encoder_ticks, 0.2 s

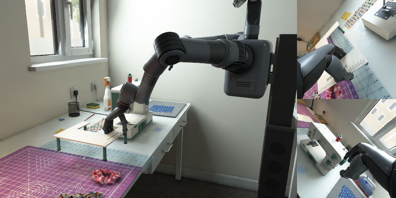R joints 70 98 -65 123 88 -38 20, 588 -250 379, 16 8 -98, 86 48 18, 39, tips 17 19 124, 26 74 125, 6 75 125, -13 40 67. L joints 78 77 -111 108 53 -43 75, 567 325 115, -22 6 -97, -97 -14 21, 44, tips 16 -13 124, 26 -76 124, 6 -72 124, -16 -80 121. Torso joints 699. Base. Camera -89 1225 549, 47 -85 -23, -88 -48 1
2841,3163,1304,3449,3049,1611,2272,39,17,19,124,26,74,125,6,75,125,-13,40,67,2937,2930,785,3276,2647,1564,2904,44,16,-13,124,26,-76,124,6,-72,124,-16,-80,121,699,0,0,2048

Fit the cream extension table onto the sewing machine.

2843,3163,1306,3449,3051,1608,2272,39,17,19,124,26,74,125,6,74,125,-13,40,67,2938,2903,783,3314,2595,1517,2988,29,20,-45,116,25,-59,122,6,-65,122,-16,-76,120,697,0,0,2048
